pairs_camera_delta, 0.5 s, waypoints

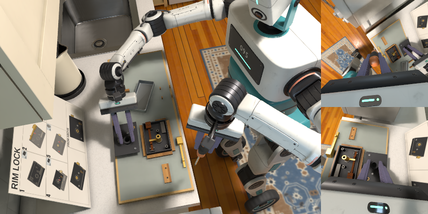R -124 117 1112, 16 91 37, -98 18 -1, 31. L 122 109 847, -6 51 86, -96 -27 9, 28. Base. Camera 1932, -9 -57 -82

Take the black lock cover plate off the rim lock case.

R: position x=+2 y=+10 z=+15 rotation rx=+0.1 ry=+0.0 rz=+0.0 grip=+21 | L: position x=+0 y=+0 z=+0 grip=-28 | base forward=+0 left=+0 turn_left=+0.0
